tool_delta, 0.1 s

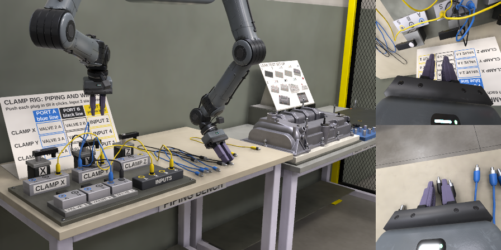R 167 515 1661, 52 71 -48, -68 0 -73, 20. L -313 311 1539, -7 97 21, -95 0 -31, 21. Base. Camera 537, 1 22 97, 100 -2 0

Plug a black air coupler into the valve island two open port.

R497500501500500500480 L500500500 B500500500
